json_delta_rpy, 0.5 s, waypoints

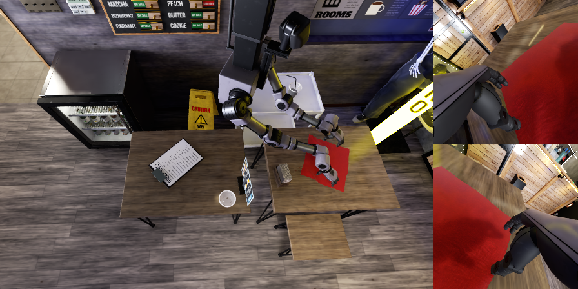R 690 -137 798, -2 0 -100, 100 4 -2, 83, tips 15 0 124, 25 98 126, 5 99 125, -15 99 122, -38 96 106. L 676 133 797, -3 0 -100, -100 -1 3, 80, tips 15 -1 124, 25 -93 125, 5 -98 125, -15 -98 122, -39 -97 106. Base. Camera 215 -866 2200, -17 41 -90, 91 41 2

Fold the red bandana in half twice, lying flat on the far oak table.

{"right": {"position": {"x": 0.9, "y": -0.7, "z": -21.8}, "rotation": {"roll": -0.1, "pitch": -1.1, "yaw": -1.0}, "grip": 0.56, "thumb": {"thumb_x": 1.2, "thumb_y": 21.9, "thumb_z": -1.0}, "index": {"index_x": -0.9, "index_y": -12.8, "index_z": 0.0}, "middle": {"middle_x": 0.0, "middle_y": -10.7, "middle_z": 0.0}, "ring": {"ring_x": 0.9, "ring_y": -12.9, "ring_z": 0.0}, "little": {"little_x": 2.5, "little_y": -10.4, "little_z": 3.1}}, "left": {"position": {"x": 3.6, "y": 0.8, "z": -21.8}, "rotation": {"roll": 0.1, "pitch": -1.3, "yaw": -0.5}, "grip": 0.65, "thumb": {"thumb_x": 0.1, "thumb_y": -6.5, "thumb_z": 0.0}, "index": {"index_x": -0.6, "index_y": 8.5, "index_z": 0.0}, "middle": {"middle_x": 0.0, "middle_y": 9.9, "middle_z": 0.0}, "ring": {"ring_x": 0.8, "ring_y": 9.8, "ring_z": -0.3}, "little": {"little_x": 2.3, "little_y": 9.8, "little_z": 4.0}}, "base": {"forward": -0.1, "left": 0.0, "turn_left": 0.0}}
